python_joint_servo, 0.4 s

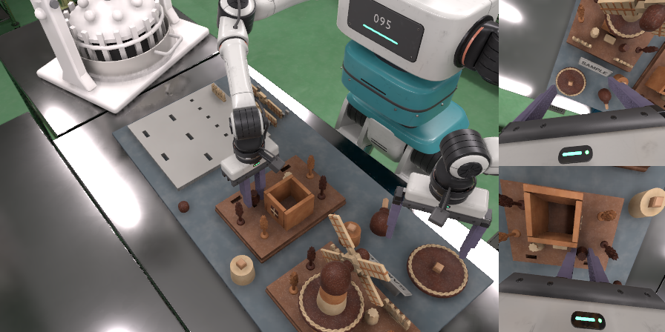R joints 93 6 -106 67 -81 76 -28, 524 -12 66, 0 0 -100, 100 -4 0, 27. L joints 107 76 -99 117 -83 96 -109, 380 360 181, 0 1 -100, 50 -86 -1, 128. Torso joints 360. Base. Camera 910 545 997, -36 -53 -77, -78 62 -6
right.servo_j([1.616, 0.108, -1.853, 1.176, -1.417, 1.332, -0.485])
right.gripper.move(0.027)
left.servo_j([1.873, 1.328, -1.725, 2.034, -1.446, 1.668, -1.909])
left.gripper.move(0.128)
torso.move(0.360)
base.move(0.000, 0.000, 0.000)

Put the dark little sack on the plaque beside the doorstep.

right.servo_j([1.592, 0.109, -1.860, 1.167, -1.426, 1.310, -0.493])
right.gripper.move(0.023)
